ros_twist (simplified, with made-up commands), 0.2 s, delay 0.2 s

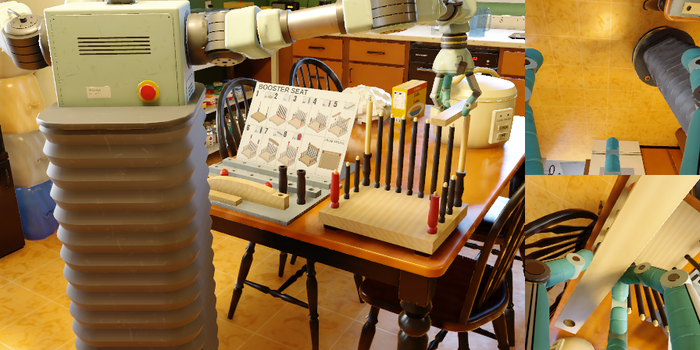R 121 -760 346, -5 -5 -100, 57 82 -8, 24, tips 0 -30 147, 5 14 140, -6 13 140. L 511 253 465, 0 0 -100, 0 -100 0, 142, tips 0 82 147, 71 -41 147, -71 -41 147. Base. Camera -1241 -329 712, 93 2 -36, 2 -100 -2

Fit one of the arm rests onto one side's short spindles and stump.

right_twist: {linear: {x: 0.000, y: 0.000, z: -0.031}, angular: {x: 0.00, y: 0.00, z: 0.00}}
right_gripper: {position: 0.009}
right_thumb: {thumb_x: 0.000, thumb_y: 0.000, thumb_z: 0.000}
right_index: {index_x: 0.000, index_y: 0.000, index_z: 0.000}
right_middle: {middle_x: 0.000, middle_y: 0.000, middle_z: 0.000}
left_twist: {linear: {x: 0.000, y: 0.000, z: 0.000}, angular: {x: 0.00, y: 0.00, z: 0.00}}
left_gripper: {position: 0.142}
left_thumb: {thumb_x: 0.000, thumb_y: 0.000, thumb_z: 0.000}
left_index: {index_x: 0.000, index_y: 0.000, index_z: 0.000}
left_middle: {middle_x: 0.000, middle_y: 0.000, middle_z: 0.000}
cmd_vel: {linear: {x: 0.000, y: 0.000}, angular: {z: 0.00}}
